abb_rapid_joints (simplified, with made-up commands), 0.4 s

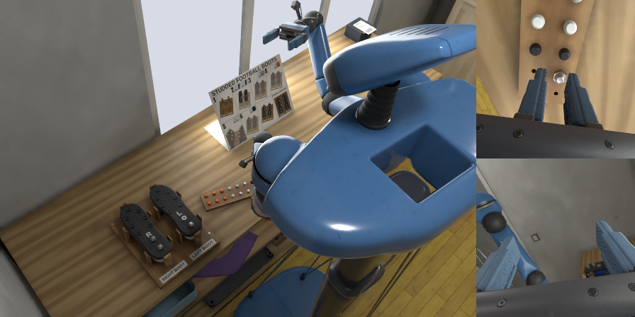R joints 17 47 80 117 -110 148, 565 -167 1445, -26 96 13, 93 29 -24, 94. L joints -36 20 68 0 -88 -68, 462 -62 870, 0 1 -100, 97 -24 -1, 25. Torso joints 809. Base. Camera -356 683 2388, 49 -38 -79, -57 -82 4
T_ROB_R: MoveAbsJ [16.9,47.4,79.8,116.7,-110.1,148.3], v10, fine, tool0;
T_ROB_R: g_MoveTo 94.0;
T_ROB_L: MoveAbsJ [-36.2,19.9,67.6,-0.5,-88.0,-67.8], v10, fine, tool0;
T_ROB_L: g_MoveTo 25.0;
Set_torso [808.8];
Set_base [0.0,0.0,0.0];

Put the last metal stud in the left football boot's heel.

T_ROB_L: MoveAbsJ [-37.4,22.5,60.5,-0.3,-83.0,-66.0], v80, fine, tool0;
Set_base [-0.1,0.0,0.0];
